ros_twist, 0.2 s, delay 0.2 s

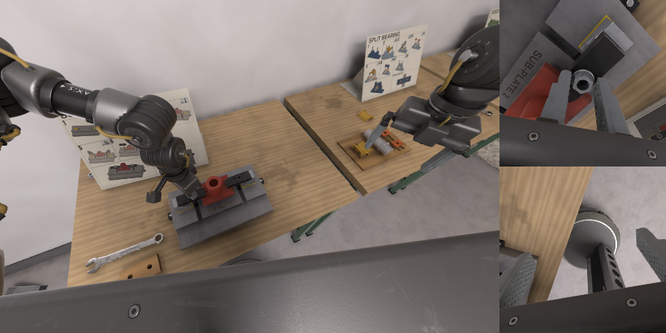R 334 -373 313, 0 0 -100, -64 -77 0, 110. L 394 151 118, 1 0 -100, 70 71 1, 26. Base. Camera 121 -9 641, 55 -6 -83, -12 -99 0

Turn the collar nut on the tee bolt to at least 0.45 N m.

right_twist: {linear: {x: 0.000, y: 0.000, z: 0.000}, angular: {x: 0.00, y: 0.00, z: 0.00}}
right_gripper: {position: 0.110}
left_twist: {linear: {x: 0.004, y: 0.000, z: 0.000}, angular: {x: 0.00, y: 0.00, z: 0.00}}
left_gripper: {position: 0.000}
cmd_vel: {linear: {x: 0.000, y: 0.000}, angular: {z: 0.00}}
